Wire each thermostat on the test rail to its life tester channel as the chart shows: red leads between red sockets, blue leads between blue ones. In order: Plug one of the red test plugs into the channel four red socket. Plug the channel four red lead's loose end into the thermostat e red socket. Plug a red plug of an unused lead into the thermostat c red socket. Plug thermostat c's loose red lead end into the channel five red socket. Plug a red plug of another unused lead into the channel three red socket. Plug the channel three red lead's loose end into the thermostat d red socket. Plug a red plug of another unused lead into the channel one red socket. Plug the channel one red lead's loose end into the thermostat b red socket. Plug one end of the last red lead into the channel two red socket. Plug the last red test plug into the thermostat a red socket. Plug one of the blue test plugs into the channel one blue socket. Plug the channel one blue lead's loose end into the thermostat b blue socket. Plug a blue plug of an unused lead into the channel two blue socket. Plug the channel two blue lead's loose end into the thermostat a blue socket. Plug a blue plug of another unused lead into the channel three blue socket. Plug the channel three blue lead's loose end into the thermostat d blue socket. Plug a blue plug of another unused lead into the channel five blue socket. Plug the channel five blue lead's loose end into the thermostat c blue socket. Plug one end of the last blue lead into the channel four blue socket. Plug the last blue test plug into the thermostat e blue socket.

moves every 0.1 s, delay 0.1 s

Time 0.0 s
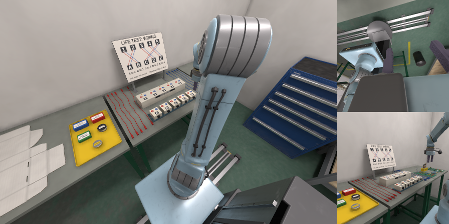C548 R540599386500600500580500560072e530521310

hold
B500505500
B500518500
B500531500
B500536501
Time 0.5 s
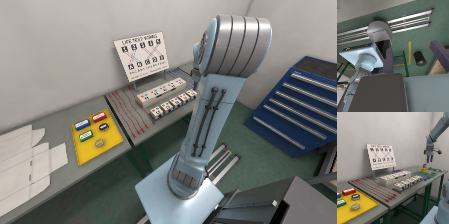C548 R540599386500600500580500560072e530521310

B500529501
B500515500
hold
hold
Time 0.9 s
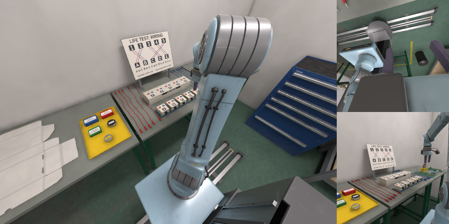C548 R540599386500600500580500559072e530521310

hold
hold
hold
R488504500499500499460
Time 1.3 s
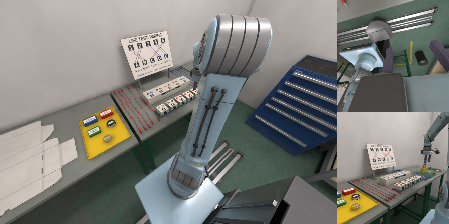C548 R540599386500600500580500560072e530521310

R476508500498500498460
R466511501496500497460
R460513500494501497460
R453516500491501495472
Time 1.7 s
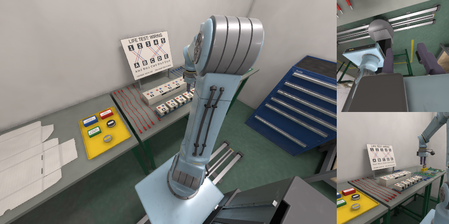C548 R527604386504600494581500559034e527522314

R448517500489501493500
R448518500487501492500
R447518499486501491500
R448518499486502490500
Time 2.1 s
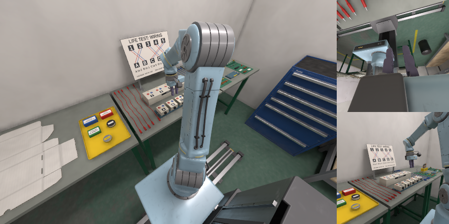C548 R504612386515596475582502557020e521528329

R447518499485502490500
R448520499485501490500
R448522499486501490500
R451524499487501491500
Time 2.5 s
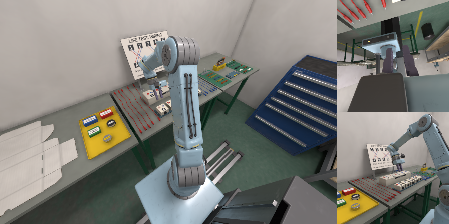C548 R480620385529584455583501555020e507541348

R455528500488501492500e466541536
R464537499490501493500
R477542497493501495500
R490541493495501497500
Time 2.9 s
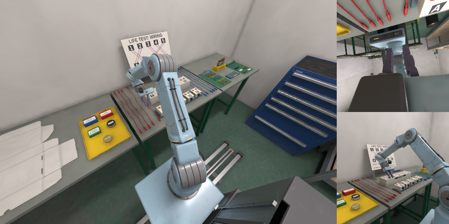C548 R465636385537573442584500554020e493558362

R500535490497500499500
R506526489499500500500
R505518490
R503510494
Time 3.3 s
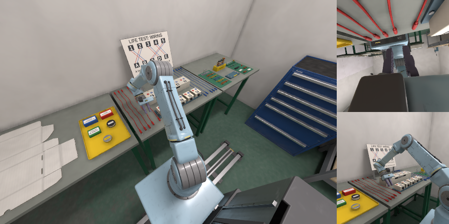C548 R465648380538571440584500554020e492563365

hold
hold
hold
hold
R505507493
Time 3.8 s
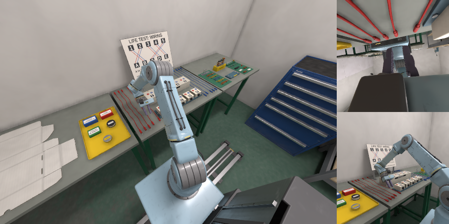C548 R466649380538571440584500554020e492563365

R510515486500499500500
R512518483500498499500
R511518483501498499500
R509517486
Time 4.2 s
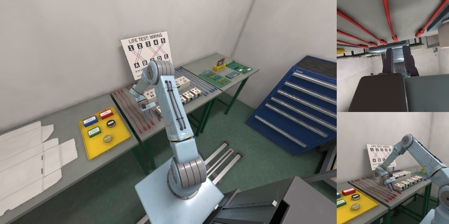C548 R470656373540571441583499555020e493562365

R507515490e505504504
R505512494
R503509496
hold
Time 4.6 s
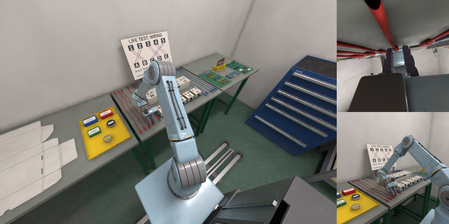C548 R473661370540571442583499555020e494564366

R501502499
hold
R501502499500500500480
hold
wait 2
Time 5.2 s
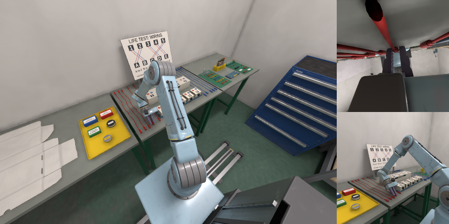C548 R473661370539571442583499555011e495564366

hold
hold
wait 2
R500489499
R501475498
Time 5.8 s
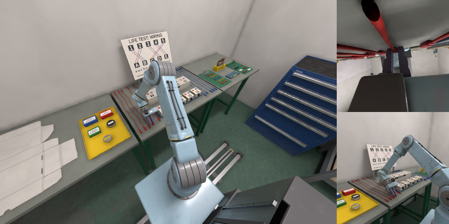C548 R473661370540571442583499555010e495563365

R501463492501498501500
R501458485502496502500
R501454476504493504500
R502452469506489506500
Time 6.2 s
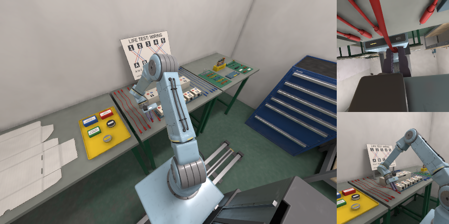C548 R473644365540574446581499559010e498547353

R503454467508486508500
R504455470509484510500
R509455486510483512500
R515459506510483514500
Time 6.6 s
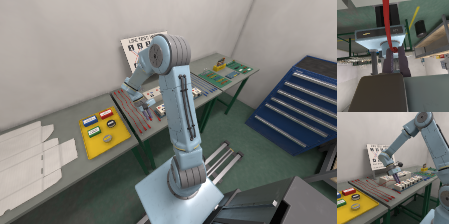C548 R476621352538587468563501577010e506528327

R518475531510483516500
R517494550510484517500
R516503559509486518500
R516505561509489520500e522504516
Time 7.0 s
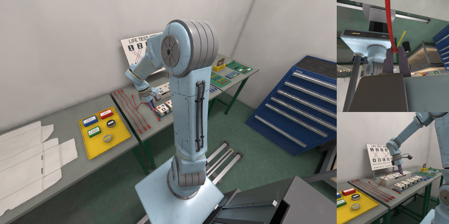C548 R482615367523597487544502590010e515524320

R516506560509494521500e525507521
R516506560509498522500e527510523
R516505560510502522500e529513526
R516504560510506521500
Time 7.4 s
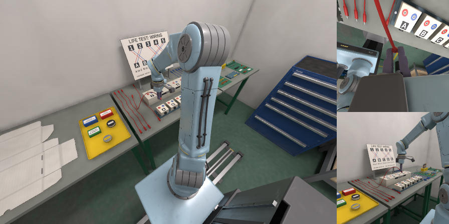C548 R489617393492600501536502593010e526528330

R516504561510511520500
R516504561510514520500
R517504561511516518500
R517504560511518516500
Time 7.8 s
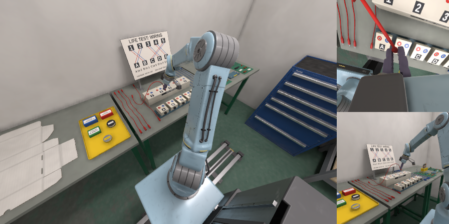C548 R496618420465592520550500586010e539537342

R517504560511518515500
R519504562511518513500
R519505561510517511500
R518506560509515509500
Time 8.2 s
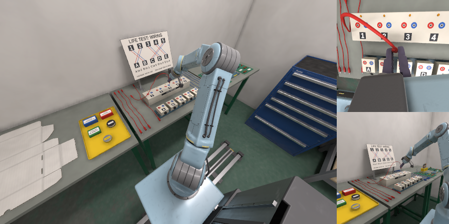C548 R504619446456579544570499571010e547548353

R517510555507511506500
R515514547505508504500
R510520532503505502500
R505525517501502501500
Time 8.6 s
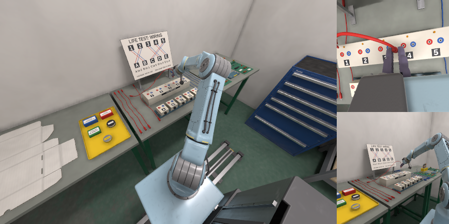C548 R512624468458570557580499560010e548561364

R501524507
R500518502
R499509500
R499503500
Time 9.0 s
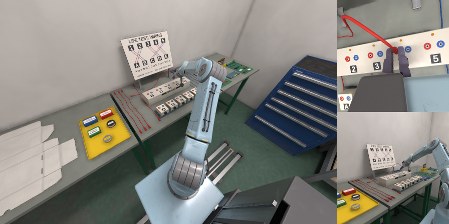C548 R513632471458570558580499559010e549566367

hold
hold
hold
hold
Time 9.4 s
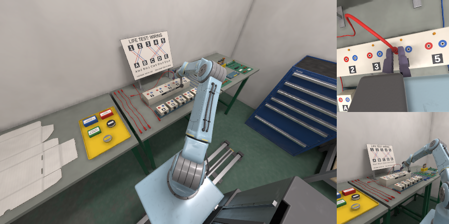C548 R512633471458570558580499559010e549566367

hold
hold
hold
R500505500500500501500
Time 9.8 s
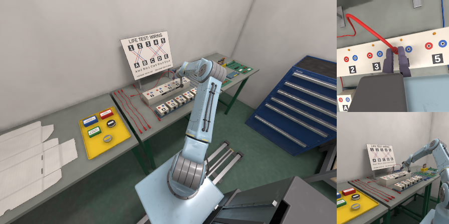C548 R512633471458570558580499559010e549566367

R500510500500500502500
R500512500500501502500
R500510499
R500508499
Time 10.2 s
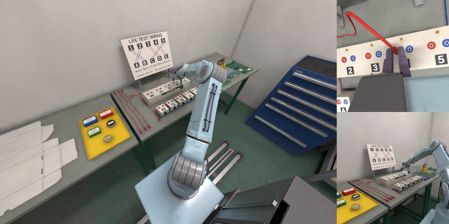C548 R512636471457569558581501559010e551569368

R501507500
R501507501
R500507500
R500506499
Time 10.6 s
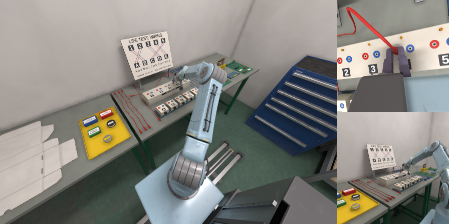C548 R512639471457569559581501559010e552571369

hold
hold
hold
hold
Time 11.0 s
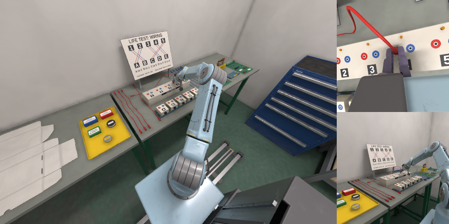C548 R512640471457569559581501559010e552571369

hold
R500504500
R500507500
R500510500
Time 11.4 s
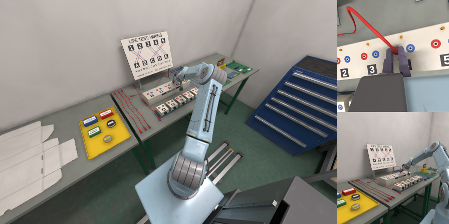C548 R512640471457569559581501559010e552571369

R500512500
hold
R500507500
R500502500
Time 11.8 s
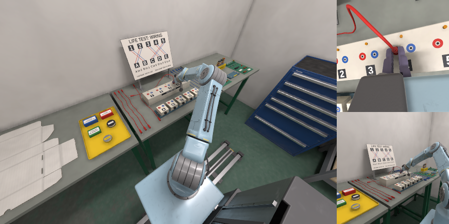C548 R512642471457568559581500559010e553572370

R500499499
R500498499
hold
hold
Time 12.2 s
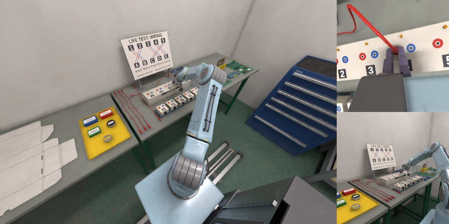C548 R512641471457569558581501559010e552572369

hold
hold
hold
hold
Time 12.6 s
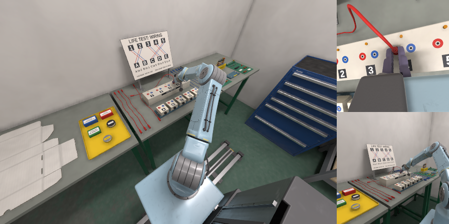C548 R512642471457569558581501559010e552572369

R500498499500499500510
hold
hold
hold
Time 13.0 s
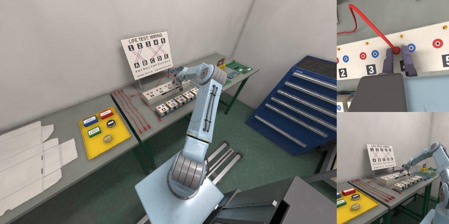C548 R512641471457569558580501559021e552572369

R501496498
R503488494
R504477491
R504468491
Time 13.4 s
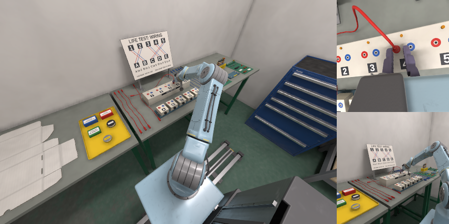C548 R513636468457569558580501559020e553567367

R505457493
R504449495
R499445497498501501500
R493443498497502503500
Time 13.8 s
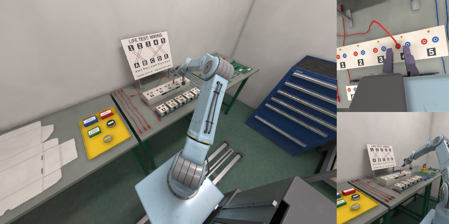C548 R515617466457569558581501559021e550556359

R481449497494505506500
R464464493489509511500
R451479492485512514500
R449491491482514516500
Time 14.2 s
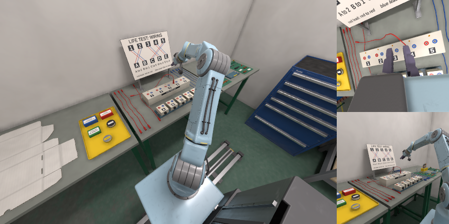C548 R503598464453570554585519549020e538549357

R451498491481516517500
R454499491480516516500
R458500491480515515500
R461501492480515514500
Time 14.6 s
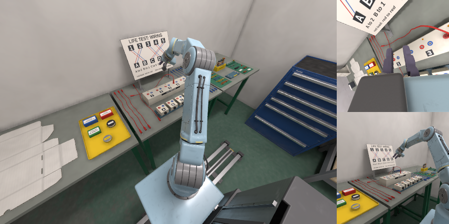C548 R482596460447573544584550519020e526549359

R461501492479516514504
R462500492478516513500
R463500492478516512500
R462501492478516512500
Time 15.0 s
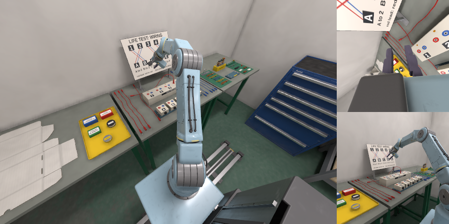C548 R465596456441574534572567479025e515552361

R463502492478516511500
R464505493477516510500
R466511493477516509500
R468518493476516508500
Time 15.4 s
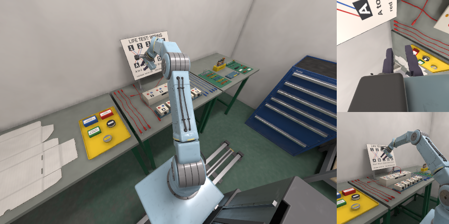C548 R449598453436574523551562441024e505557364

R475526494477515507500
R485535497477515507500
R494542498476516506500
R498549498475516505500
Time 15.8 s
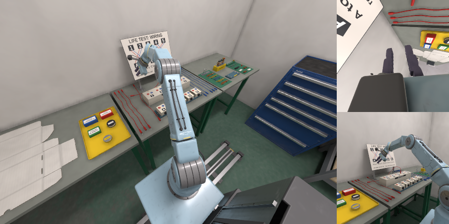C548 R440611450433573512527539412024e500565369

R498551498477514505500
R499553499479513504500
R497550499483510502500
R491544499489506501500
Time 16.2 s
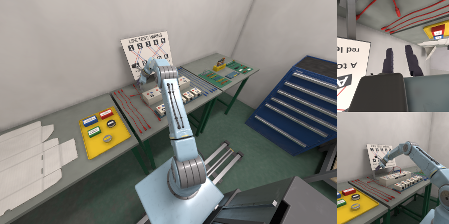C548 R438636450429571501504505400025e499577375

R487535499495503500500
R487525500498502500500
R491515500
R496507500
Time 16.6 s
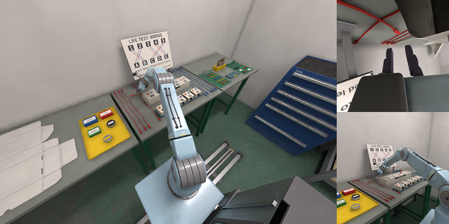C548 R434648450429571499500499400025e495585378

hold
hold
hold
R490506500500499500500
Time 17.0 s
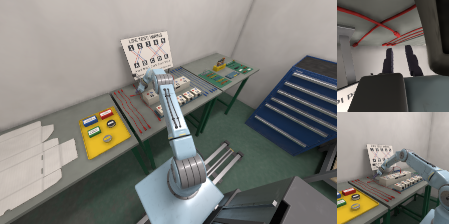C548 R433649450429571499500500400025e495585378

R481514499
R477519499501499500500
R480517500
R483516499
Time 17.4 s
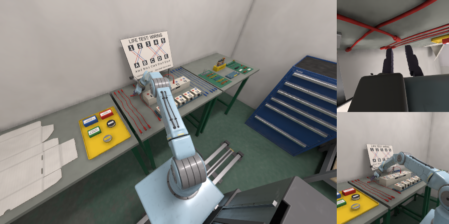C548 R424655449429571499502500400025e489593379

R488516499
R492512500
R495509500
R498505500
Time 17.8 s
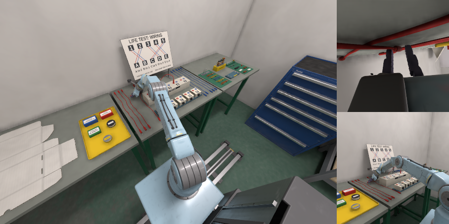C548 R420661449429571499502500400025e487598379

R499503500
R499503500500500500475
R499503500
hold
